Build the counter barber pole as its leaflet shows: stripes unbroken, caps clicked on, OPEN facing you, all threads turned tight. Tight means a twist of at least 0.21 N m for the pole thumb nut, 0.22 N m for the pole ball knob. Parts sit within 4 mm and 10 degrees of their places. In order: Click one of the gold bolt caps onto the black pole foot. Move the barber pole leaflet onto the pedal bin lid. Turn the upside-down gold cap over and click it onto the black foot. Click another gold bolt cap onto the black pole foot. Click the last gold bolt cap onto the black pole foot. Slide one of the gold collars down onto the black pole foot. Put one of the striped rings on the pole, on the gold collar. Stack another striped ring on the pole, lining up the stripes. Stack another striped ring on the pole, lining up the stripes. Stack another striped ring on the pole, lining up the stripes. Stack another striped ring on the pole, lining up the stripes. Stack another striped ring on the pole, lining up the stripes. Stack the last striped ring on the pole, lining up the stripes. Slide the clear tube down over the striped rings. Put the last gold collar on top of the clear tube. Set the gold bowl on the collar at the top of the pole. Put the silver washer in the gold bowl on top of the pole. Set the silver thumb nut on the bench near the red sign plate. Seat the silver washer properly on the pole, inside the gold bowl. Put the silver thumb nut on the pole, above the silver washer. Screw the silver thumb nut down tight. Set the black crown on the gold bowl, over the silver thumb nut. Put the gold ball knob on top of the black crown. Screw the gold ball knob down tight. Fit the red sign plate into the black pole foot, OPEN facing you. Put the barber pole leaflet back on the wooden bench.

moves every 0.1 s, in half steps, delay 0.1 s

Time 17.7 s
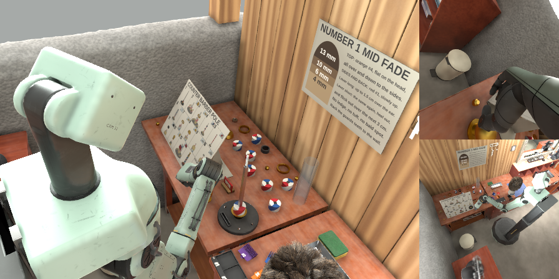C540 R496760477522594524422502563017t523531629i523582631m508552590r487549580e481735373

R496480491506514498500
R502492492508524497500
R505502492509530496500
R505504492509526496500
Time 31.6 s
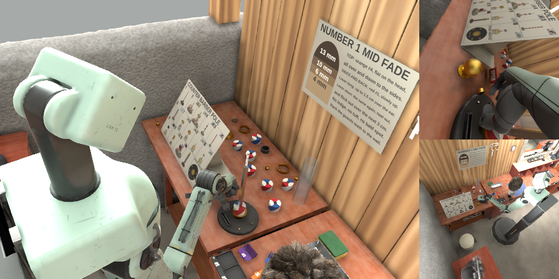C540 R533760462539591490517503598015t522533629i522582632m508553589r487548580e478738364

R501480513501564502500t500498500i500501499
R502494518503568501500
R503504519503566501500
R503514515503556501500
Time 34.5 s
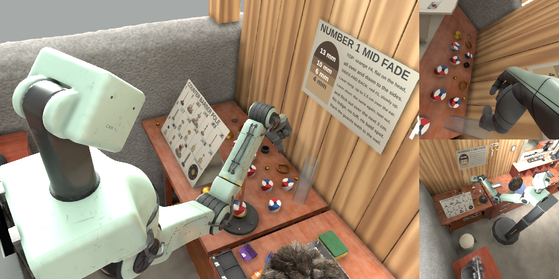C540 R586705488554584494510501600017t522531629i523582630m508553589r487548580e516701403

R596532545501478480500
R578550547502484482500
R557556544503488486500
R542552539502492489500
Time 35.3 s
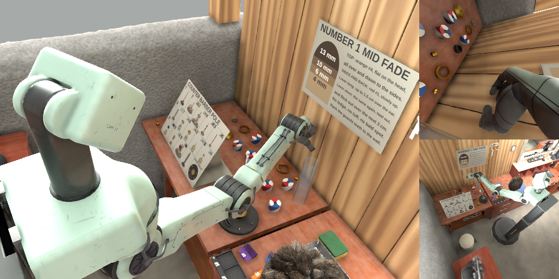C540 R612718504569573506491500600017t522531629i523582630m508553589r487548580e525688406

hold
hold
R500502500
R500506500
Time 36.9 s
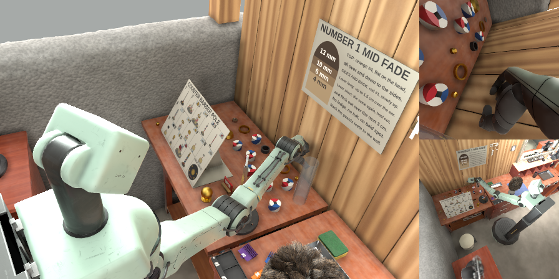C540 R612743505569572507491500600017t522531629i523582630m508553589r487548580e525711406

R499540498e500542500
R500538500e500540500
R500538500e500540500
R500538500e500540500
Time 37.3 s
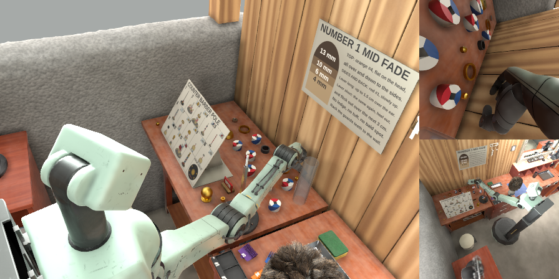C540 R612754504569572507491500600017t522531629i523582630m508553589r487548580e525723405

R500536500e500540500
R500528500e501538502
R500514500e501522502
hold
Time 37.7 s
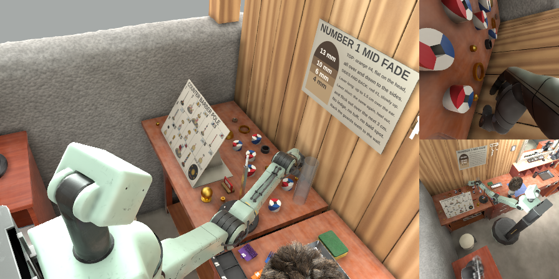C540 R612760504569572506491500600017t522531629i523582630m508553589r487548580e525729406

hold
hold
hold
hold
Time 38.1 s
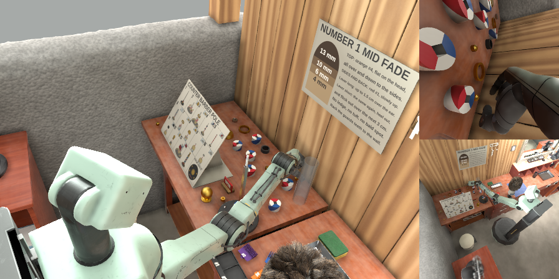C540 R612760504569572507491500600017t522531629i523582630m508553589r487548580e525730406

R500514500
R501526502
R501534502
R501534502499502498500
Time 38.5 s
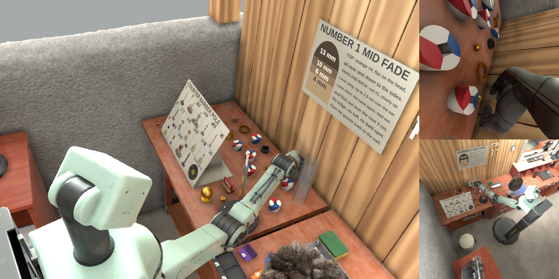C540 R612764505569572506491500600017t522531629i523582630m508553589r487548580e525730406

R500528500
R500520500500500500500
hold
hold
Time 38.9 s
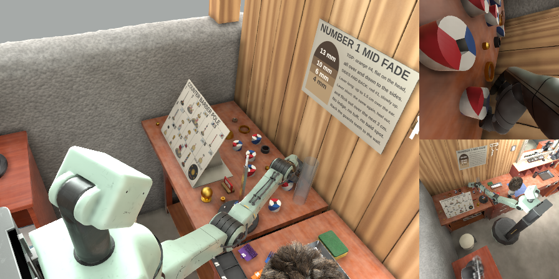C540 R612770505569572505492500600017t522531629i523582630m508553589r487548580e524731406

hold
Rt500504500i500497500
Rt500505500i500495500
Ri501495500
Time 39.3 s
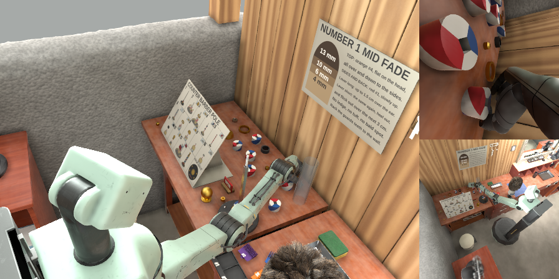C540 R612770505569572506492500600014t522533629i523580630m508553589r487548580e524731406

Ri501495500
Rt500501500i501495500
Rt500501500i500495500
Rt500503500i500495500
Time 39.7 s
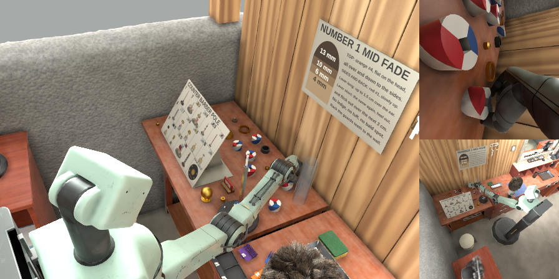C540 R612770505569572506492500600008t522536629i524574631m508553589r487548580e524731406

Rt500503500i500495500
Rt500499500i500499500
Rt500501498i500498498m500500499r500500499
Rt501503498i501497498m500500496r500500496
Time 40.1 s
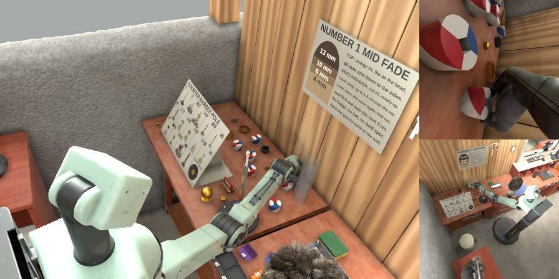C540 R612770505569572506492500600006t522537629i524571631m508553589r487548580e524731406

hold
Rt501504499m500500496r500500496
Rt500504499i500497499m500500496r500500497
R500498500m500500496r500500497
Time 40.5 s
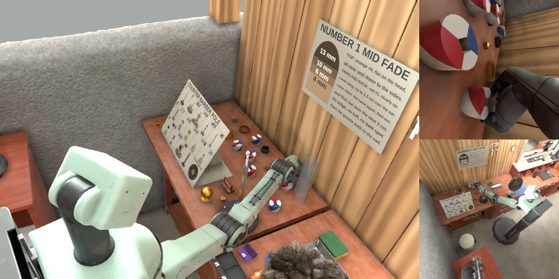C540 R612770505569572506492500600004t522538628i525570630m508553584r487549575e524731406

R500492500i500496499m500500496r500501497
R500482500
R499474498m500501497r500501498
R500472500
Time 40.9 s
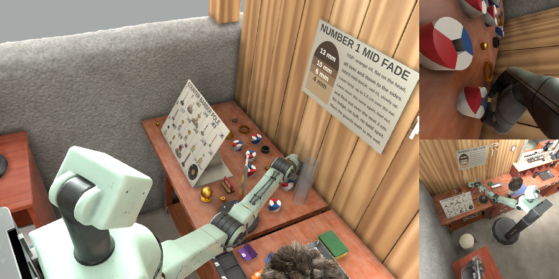C540 R612766505569572506492500600004t522538628i524570631m508553579r487550571e524731406

R500474500r500501498
R500480500
hold
hold
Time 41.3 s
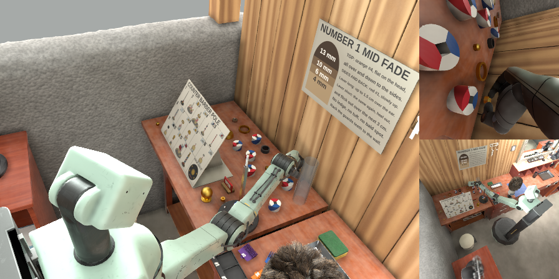C540 R612762505569572506492500600005t522538629i524570631m508554578r487551569e525730406

hold
R500496500
R500482500e500482500
R500464500e500464500
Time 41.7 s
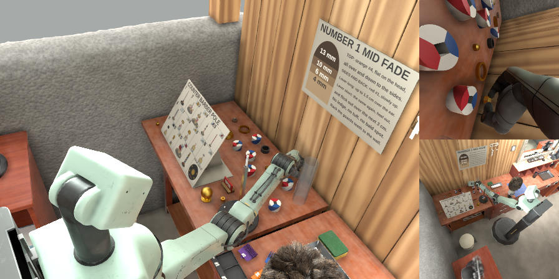C540 R612762505569572506492500600005t522538629i524570631m508554578r487551569e525730406

R500452500e500456500
R499450498e500458500
R500454500e500458500
R500462500e500460500
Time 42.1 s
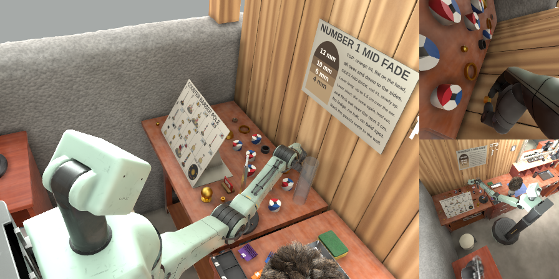C540 R612750505569572506492500600005t522538629i524570631m508554578r487551569e525719406

R500476500e499466498
hold
hold
hold
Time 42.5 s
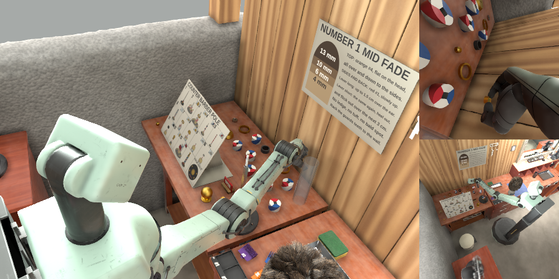C540 R612747505569572506492500600005t522538629i524570631m508554578r487551569e525714406

hold
hold
R494484499500496500500
R487470499500492500500
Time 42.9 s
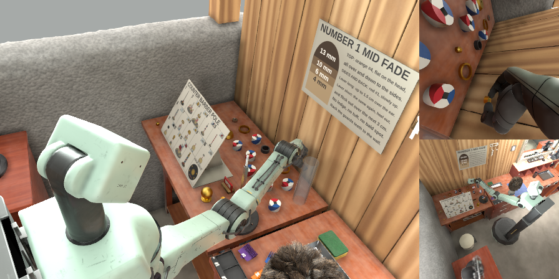C540 R612746505569572506490500600005t522538629i524570631m508554578r487551569e525715406

R480450499500488500500
R472432497500484500500
R465412497500478500500
R459398496498474501500
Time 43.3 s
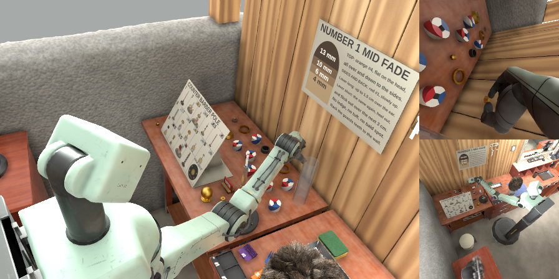C540 R606732505568572515478500598005t522538629i524570631m508554578r487551569e525716405

R455386496498470501500
R452380495499468503500
R447378496499470503500
R444380494498470501500
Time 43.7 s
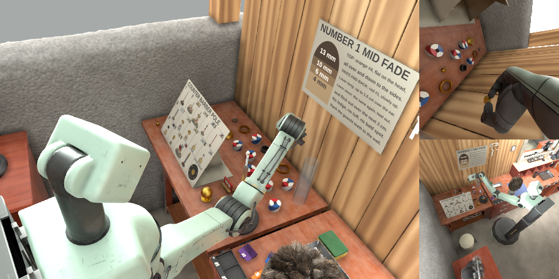C540 R595706504563572530456500590005t522538629i524570631m508554578r487551569e528709407

R431390490498472501500
R419404486499478503500
R407440477
R398476471499500503500
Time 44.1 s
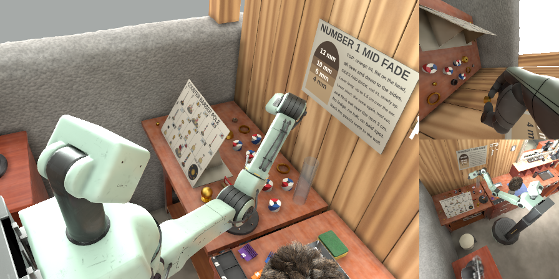C540 R577686501557572540443500582005t522538629i524570631m508554578r487551569e527704410

R400514467498510501500
R405546464498518501500
R411568458498522501500
R415580450498524501500
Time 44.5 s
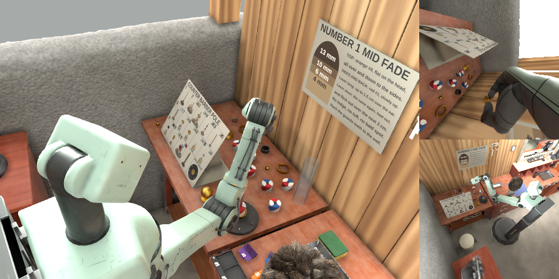C540 R559692493561572535451500587005t522538629i524570631m508554578r487551569e518716410

R420586442498524501500
R427590438498522501500
R434594435498520501500
R439596432498518501500
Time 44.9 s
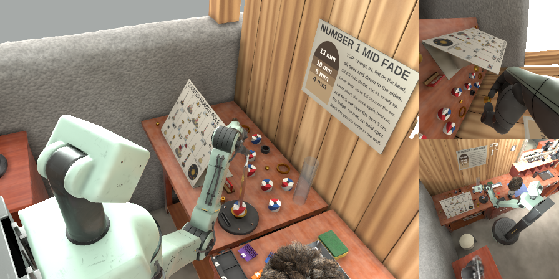C540 R540714478566572524467499594005t522538629i524570631m508554578r487551569e497743398

R444594429498518501500
R449594428498518501500
R453592431498516501500
R454592432497514499500
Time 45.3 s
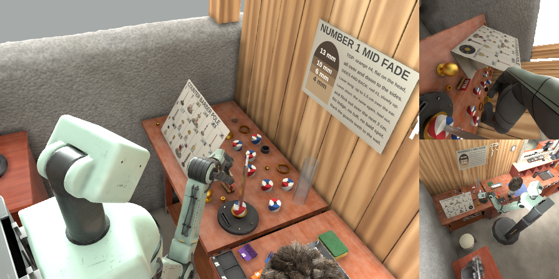C540 R529734462568572515479499598005t522538629i524570631m508554578r487551569e482759377

R455590434497514499500
R456586436498514501500
R460582442500514500500
R473576458500510500500
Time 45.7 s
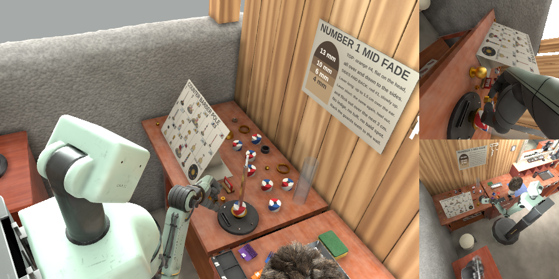C540 R520751449569572509488500599005t522538629i524570631m508554578r487551569e473766359

R484566475
R493548490498502501500
R499530498
R500514500
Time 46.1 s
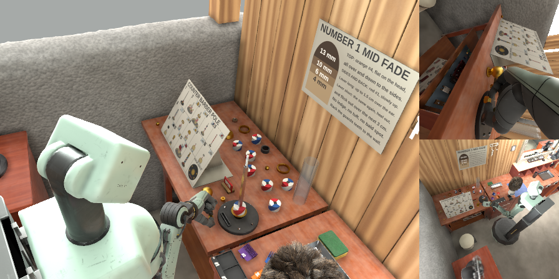C540 R517763445569572506492500600005t522538629i524570631m508554578r487551569e469769344

hold
hold
R500512500
R501524502
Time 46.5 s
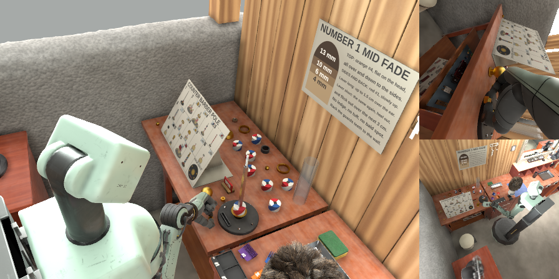C540 R517766445569572506492500600005t522538629i524570631m508554578r487551569e468769342

R503524501
R502518499
hold
hold
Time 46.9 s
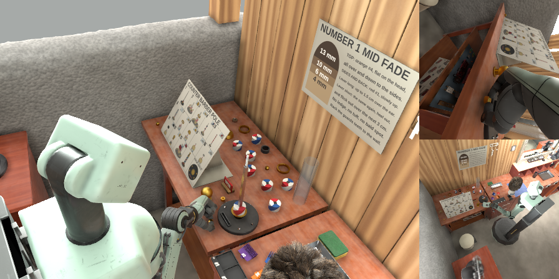C540 R518770445569572506492500600005t522538629i524570631m508554578r487551569e468769340

hold
Rt500502500i500498499
Rt500501500i500499500
Rt500499500i500501500
hold
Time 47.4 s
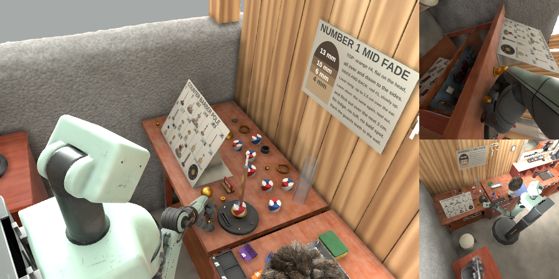C540 R518770445569572506492500600005t522537629i524570631m508554578r487551569e468769340

Rt500499499i500501499
Rt500498500i500501500
Rt500494501i499506500m500500501r500500501
Rt500492500i499510500m500499505r500499505
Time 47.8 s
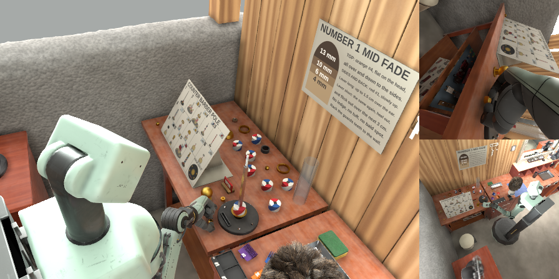C540 R518770445569572506492500600008t522536628i524572631m508554578r487551569e468769340

Rt500495500i499509500m500500507r500499507
Rt500499500m500500507r500499506
Rt500502500m500500506r500499505
hold
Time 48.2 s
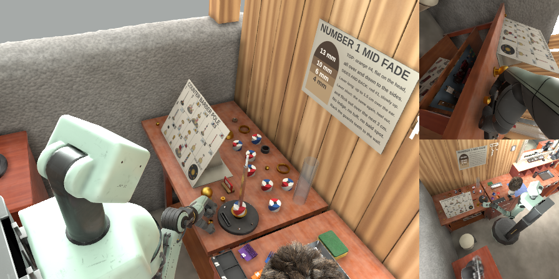C540 R518770445569572506492500600019t522529629i523582631m508553586r487549576e468769340

R497492499r500499502
R493478500m499500501r500500501
R486458500499500503500
R483440499499498510500
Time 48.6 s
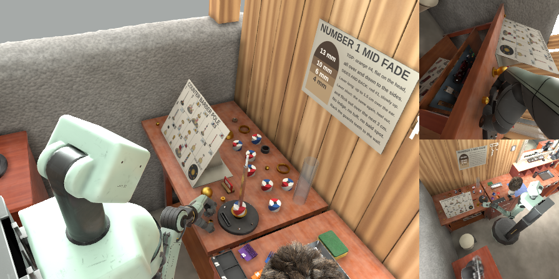C540 R517767444569572506492500600017t522531629i523582631m508553589r487548579e468769341

R490450499497498525500
R504482500496498545500
R516504502494498554500
R518510502493498552500
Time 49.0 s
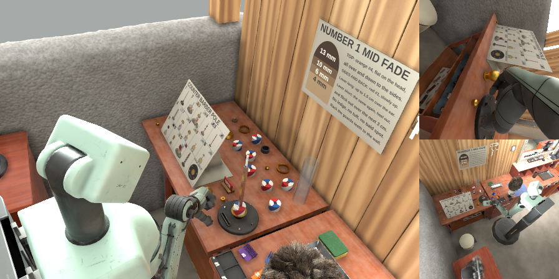C540 R514759444554584506490500600017t522531629i523582631m507553589r487548579e472768352

R514510500495498544500
R509508499496500531500
R506504498498500518500
hold
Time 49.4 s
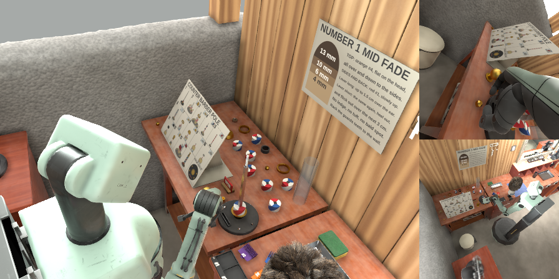C540 R516762444523597502489500599017t522531629i523582631m507553589r487548579e481765360

hold
hold
R501512502
R503526501
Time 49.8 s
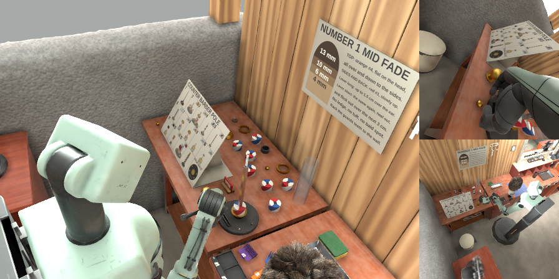C540 R516762444521598502489500599017t522531629i523582631m507553589r487548579e481765361

R502534499501500502500
R502534499
R500528500
R500518500
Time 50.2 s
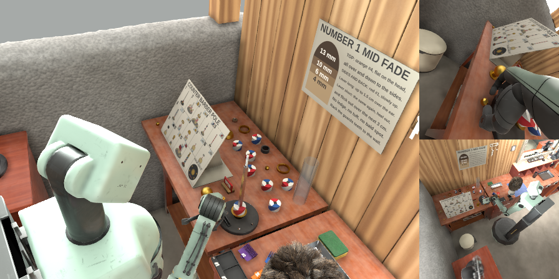C540 R517770444520598502489500599017t522531629i523582631m507553589r487548579e479766356

R500510500
hold
hold
Rt500502500i500498500
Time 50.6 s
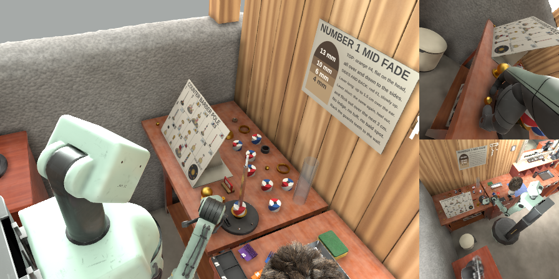C540 R517771444520598503489500599017t522531629i523582631m507553589r487548579e478767355

Rt500505500i500495500
Ri500495500
Ri501494500
Ri501494500
Rt500501500i501494500
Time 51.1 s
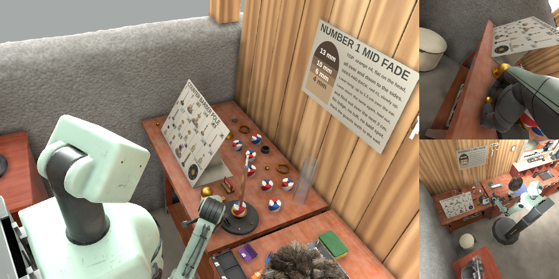C540 R517771444520598503489500599009t522536629i524576631m507553589r487548579e478767355

Rt500502500i500494500
Rt500503500i500494500
Rt500499500i500499499
Rt501501499i501498498m500500499r500500499
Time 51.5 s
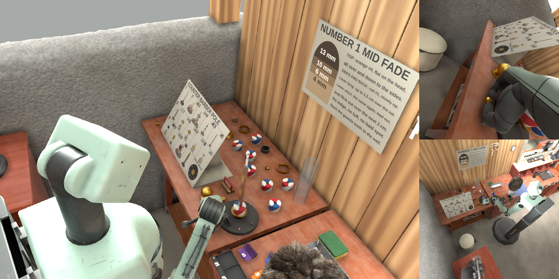C540 R517771444520598503489499599005t522537629i524570632m507553589r487548579e478767355

Rt501503498i501497497m501500496r500500496
hold
Rt500504499i500496499m500500496r500500496
R500494500m500500496r500500497
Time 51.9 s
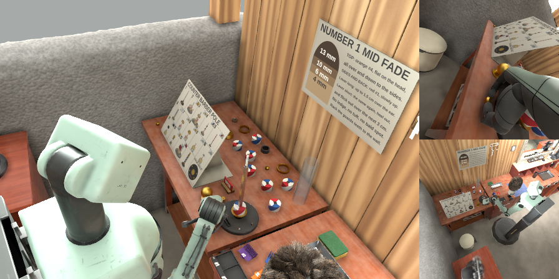C540 R517771444520598503489500599005t522537628i525570630m508553585r487549576e478767355

R500486500m500500496r500500497
R500478500t500504498m500500496r500501497
R500474500
R500472500m500501497r500501498
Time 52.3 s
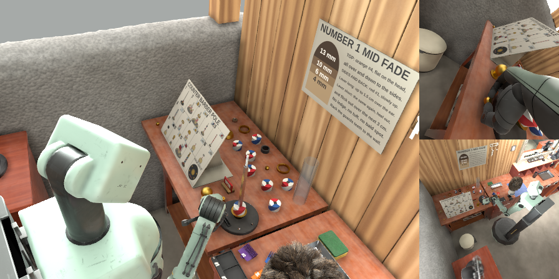C540 R517768444520598503489499599005t522537629i524570631m508553580r487549572e479766357

R500476500
R500488500r500501498
R500496500
hold
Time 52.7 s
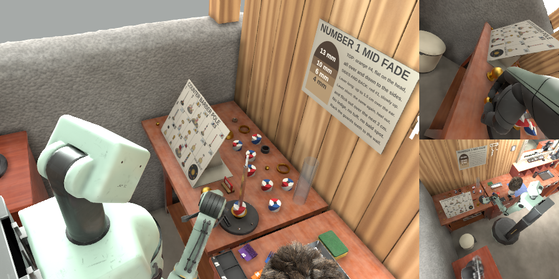C540 R517764444520598503489499599005t522537628i524570631m508554578r487550570e481765359

hold
R506494487500504500500
R513486472500508500500
R524478456500514500500
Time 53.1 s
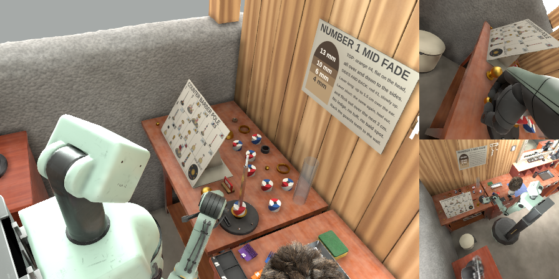C540 R518762441521598502492499600005t522538628i524570631m508554578r487551569e481765358

R537472443498520501500
R560468435497528499500
R584470439499536498500
R603480464499542498500
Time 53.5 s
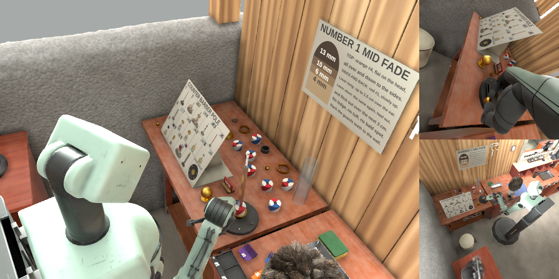C540 R531756428521598498512499599005t522538628i524570631m508554578r487551569e485765357

R613488498497546499500
R600496545497544499500
R577504574499538498500
R546522568499526498500
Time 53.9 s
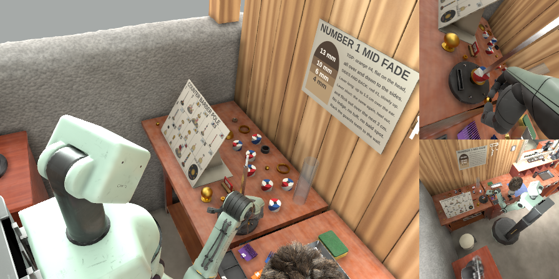C540 R550755433518598492540500592005t522538628i524570631m508554578r487551569e492762364

R525538546501516497500
R512538523
R504532507501502497500
R500518500
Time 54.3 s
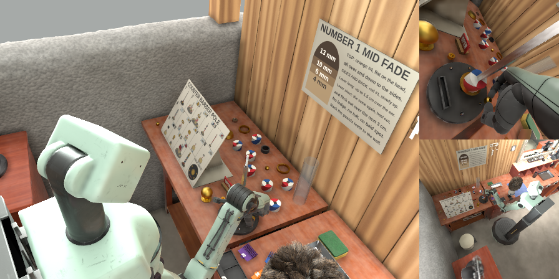C540 R555762441517598489549501587005t522538628i524570631m508554578r487551569e493760368

R498506501
R498502501502500499500
hold
hold
